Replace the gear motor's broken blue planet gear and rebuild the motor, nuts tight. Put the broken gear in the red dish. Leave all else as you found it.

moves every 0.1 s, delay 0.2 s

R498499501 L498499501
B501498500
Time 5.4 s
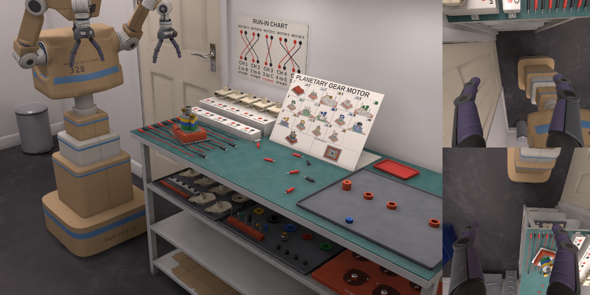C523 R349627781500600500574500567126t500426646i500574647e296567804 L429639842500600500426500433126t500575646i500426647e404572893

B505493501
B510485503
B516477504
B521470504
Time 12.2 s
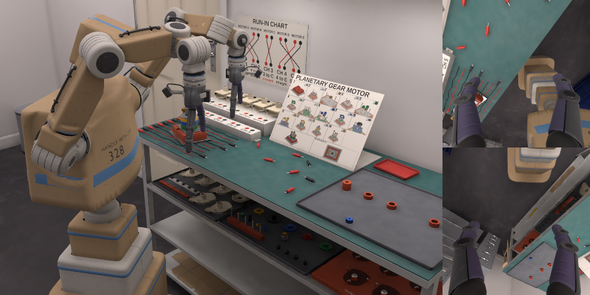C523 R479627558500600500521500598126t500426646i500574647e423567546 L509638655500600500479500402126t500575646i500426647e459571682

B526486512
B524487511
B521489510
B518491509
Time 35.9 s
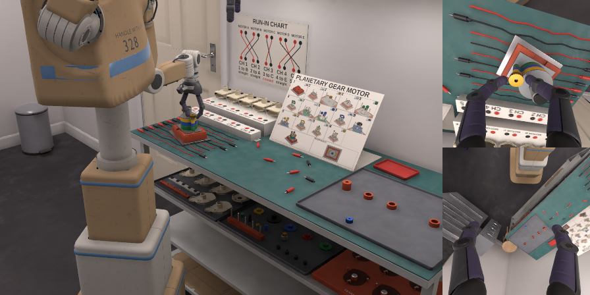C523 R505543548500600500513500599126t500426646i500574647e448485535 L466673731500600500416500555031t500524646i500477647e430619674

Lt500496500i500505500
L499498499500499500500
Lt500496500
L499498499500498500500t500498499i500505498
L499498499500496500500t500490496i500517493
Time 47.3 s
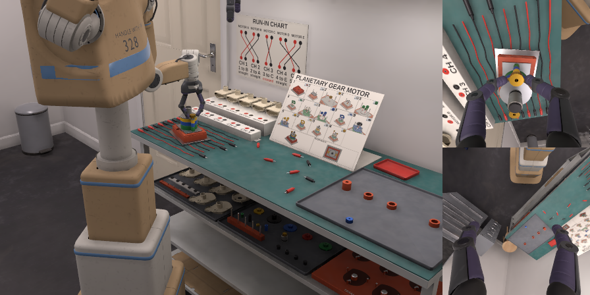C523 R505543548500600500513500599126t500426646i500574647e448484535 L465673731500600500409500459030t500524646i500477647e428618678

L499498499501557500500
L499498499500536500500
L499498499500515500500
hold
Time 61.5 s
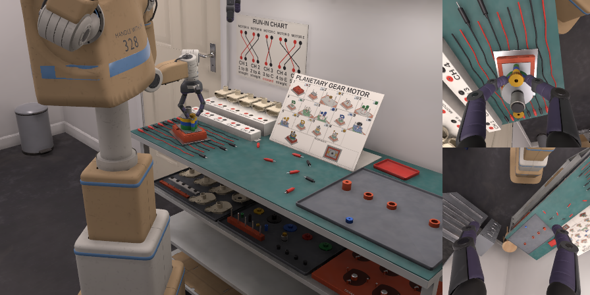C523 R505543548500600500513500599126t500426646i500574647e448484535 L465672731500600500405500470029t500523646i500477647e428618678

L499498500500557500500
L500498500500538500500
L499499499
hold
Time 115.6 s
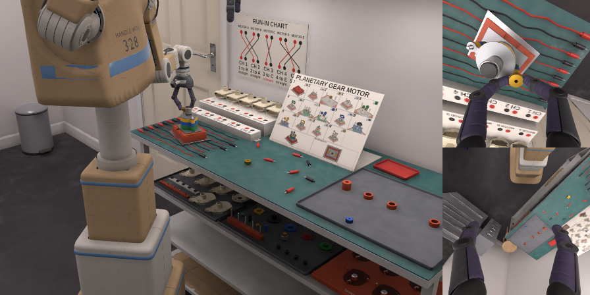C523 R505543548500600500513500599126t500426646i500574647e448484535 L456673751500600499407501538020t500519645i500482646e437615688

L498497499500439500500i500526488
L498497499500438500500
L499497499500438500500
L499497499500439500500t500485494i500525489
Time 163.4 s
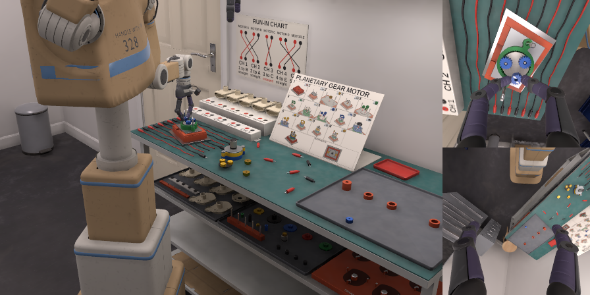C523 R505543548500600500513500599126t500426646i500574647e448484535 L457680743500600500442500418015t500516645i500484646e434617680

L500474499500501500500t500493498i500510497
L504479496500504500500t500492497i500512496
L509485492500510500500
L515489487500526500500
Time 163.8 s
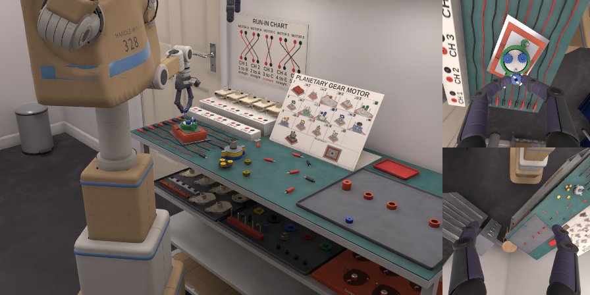C523 R505543548500600500513500599126t500426646i500574647e448484535 L457670743500600500442500419015t500515646i500484646e434617680

L520491484500542500500
L522493482500551500500
L522494482500551500500
L519495485500541500500
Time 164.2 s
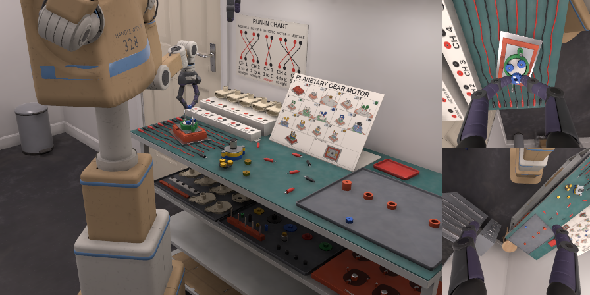C523 R505543548500600500513500599126t500426646i500574647e448484535 L463665739500600501417500444014t500515645i500484646e436618677

L514496488500528500500
L507497493499514500500
hold
L499498499
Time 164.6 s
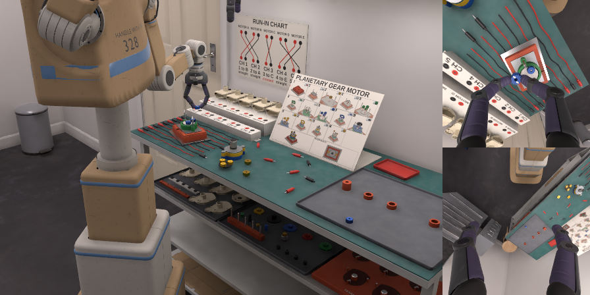C523 R505543548500600500513500599126t500426646i500574647e448484535 L471664733500600501400500500014t500515645i500484646e440618674

hold
hold
B502499497
B508497488
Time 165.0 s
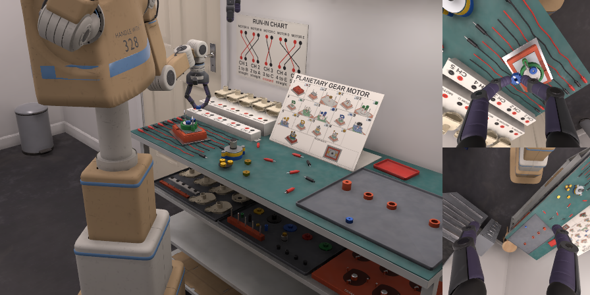C523 R505543548500600500513500599126t500426646i500574647e448484535 L472664732500600500400500504014t500515645i500484646e441617674

B516494475
B525491461
B532488450
B537485442
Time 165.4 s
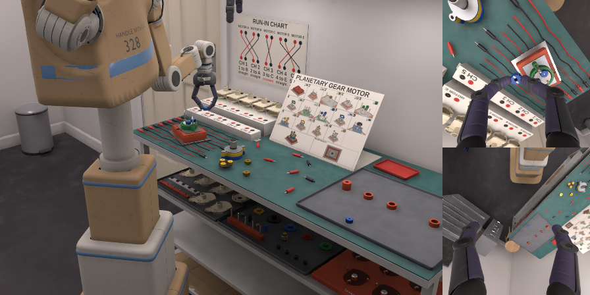C523 R506542542500600500518500598126t500426646i500574647e449485532 L482664727501600500400501509014t500515645i500484646e447617671

B540483436
B543482431
B542483433
B540484437
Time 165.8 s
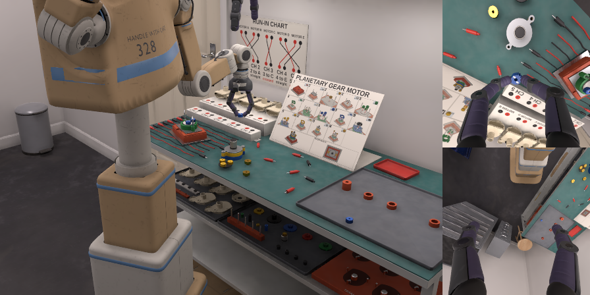C523 R511543517500600500535500594126t500426646i500574647e452485519 L519664704500600500403500526014t500515645i500484646e472617656

B537486443
B529489454
B523491465
B514494478
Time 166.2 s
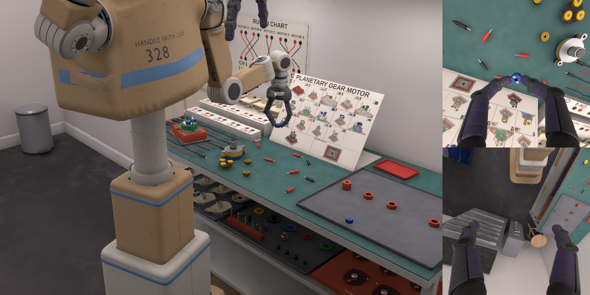C523 R510543493500600500551500586126t500426646i500574647e452484504 L551664675500600500409500542014t500515645i500484646e498617636

B506498491
B506502495
B512504491
B521506484
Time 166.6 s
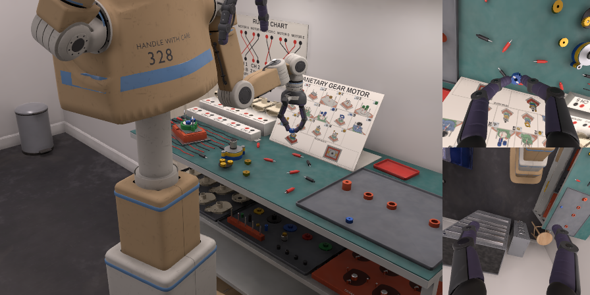C523 R508542485500600500555500583126t500426646i500574647e451484498 L560663665500600500412500547014t500515645i500484646e506617626

B528508479
B534510475
B540511470
B542512468
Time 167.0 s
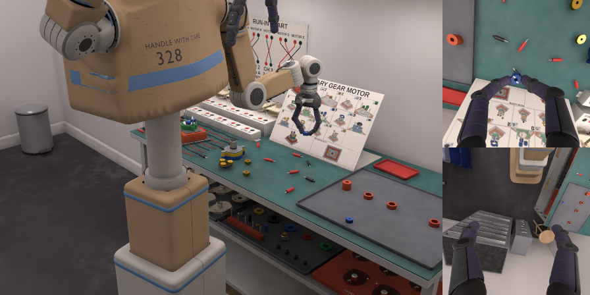C523 R514543479500600500560500580126t500426646i500574647e458485496 L574664656500600500415500552014t500515645i500484646e517617621

B544512467
B543512468
B541511469
B538510471
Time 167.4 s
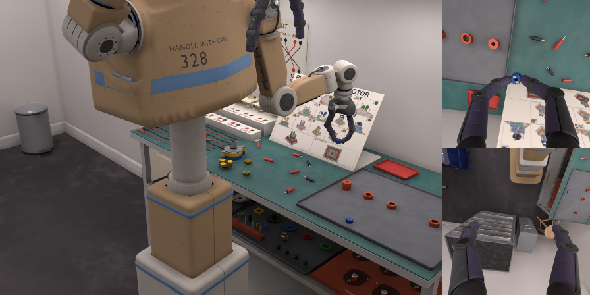C523 R523543467500600500567500575126t500426646i500574647e468485489 L600664638500600500420500560014t500515645i500484646e538617609

B532509476
B525507481
B518505487
B510503493
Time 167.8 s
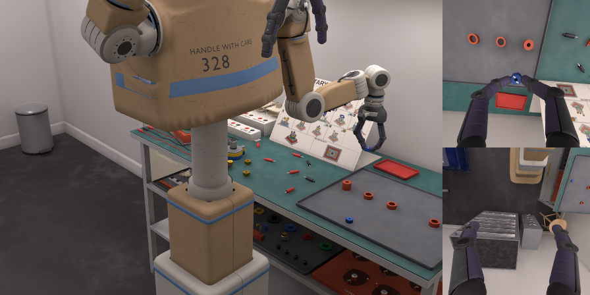C523 R530543457500600500572500569126t500426646i500574647e476484482 L619664621500600500424500566014t500515645i500484646e557617596

hold
hold
hold
hold
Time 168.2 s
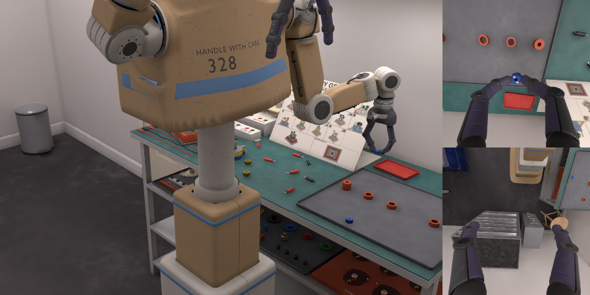C523 R531542454500600500574500568126t500426646i500574647e478484480 L623664617500600500426500567014t500515645i500484646e562617592

hold
hold
hold
hold
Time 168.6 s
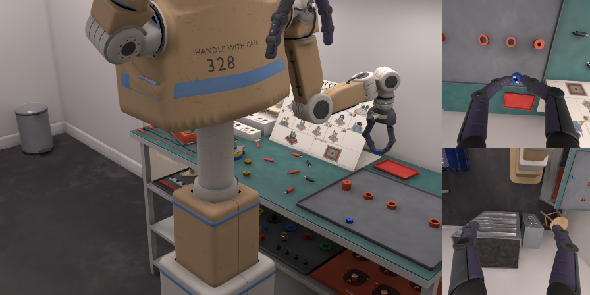C523 R531543454500600500574500568126t500426646i500574647e479485480 L623664617500600500426500567014t500515645i500484646e562617592

L503497505
L509496510500501500500
L516494517500502500500
L521492522500503500500
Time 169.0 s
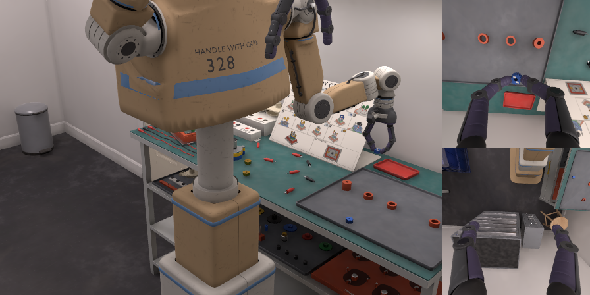C523 R531543454500600500574500568126t500426646i500574647e479484480 L624663618500600500426500567014t500515645i500484646e563617592

L528490529500504499500
L534488536500505499500
L538487540501506500500
L538488538501506499500
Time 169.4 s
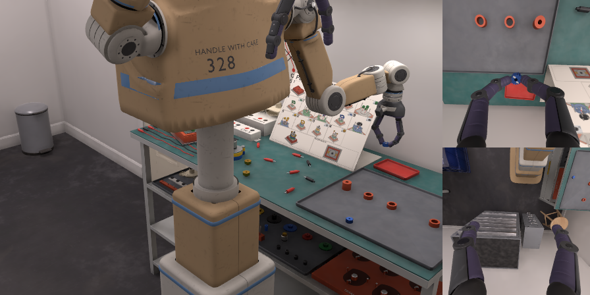C523 R531543454500600500574500568126t500426646i500574647e479484480 L635661628500600499429500571014t500515645i500484646e573614599

L533488534500505499500
L526490527500503499500
L518492520501502499500
L511494513
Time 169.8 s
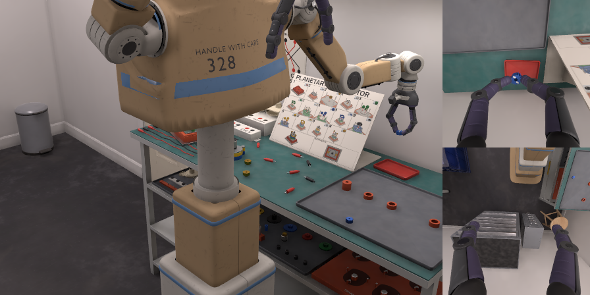C523 R531543455500600500574500568126t500426646i500574647e479484480 L650657644499600499435500576014t500515645i500484646e588602614

L505496507
L500497502
hold
hold
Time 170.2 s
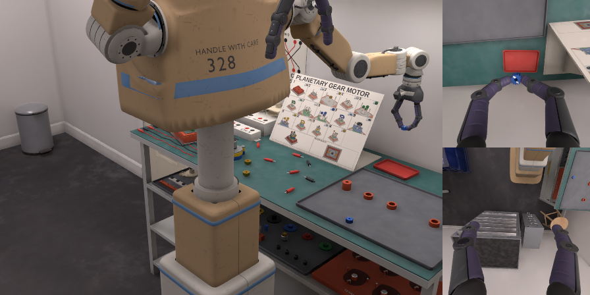C523 R531543454500600500574500568126t500426646i500574647e478484480 L655656649500600500436500577014t500515645i500484646e594594620

R498500500
R498503500e503505502 L499502500e502501501
R498509501e503511502 L499508500e502507502
R497516501e503519502 L498515500e502515502
